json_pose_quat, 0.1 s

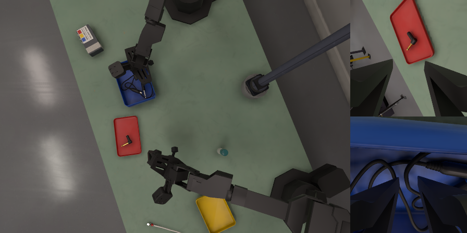R 414 -267 27, 33 1 -94, 0 100 1, 18. L 481 52 155, 42 -54 -72, -43 58 -69, 32. Camera 379 31 932, -3 -8 -100, -89 46 -1
{"right": {"position": [0.414, -0.267, 0.027], "rotation": [0.170, 0.000, 0.985, 0.007], "gripper": 0.018}, "left": {"position": [0.481, 0.052, 0.155], "rotation": [0.125, -0.292, 0.881, -0.350], "gripper": 0.032}}

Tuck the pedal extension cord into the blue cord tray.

{"right": {"position": [0.412, -0.269, 0.027], "rotation": [0.165, 0.000, 0.986, 0.004]}}
